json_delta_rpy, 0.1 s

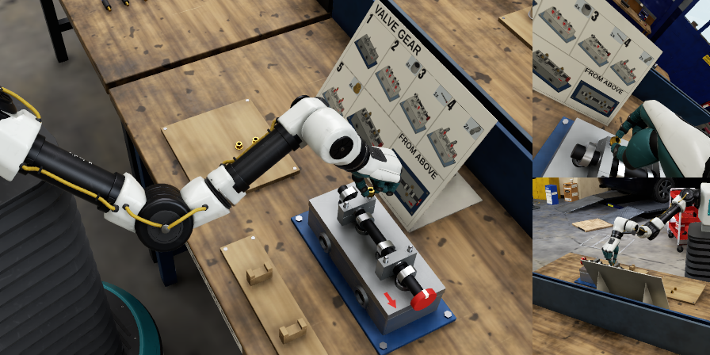R 554 -549 149, 0 0 -100, 92 -39 0, 2, tips 15 35 124, 16 58 125, 7 45 63, -10 43 56, -22 42 51. Base. Camera -161 -1059 1197, 43 48 -76, 75 -66 0

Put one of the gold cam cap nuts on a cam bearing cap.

{"arm": {"position": {"x": 0.0, "y": -0.2, "z": -1.7}, "grip": 0.00}}
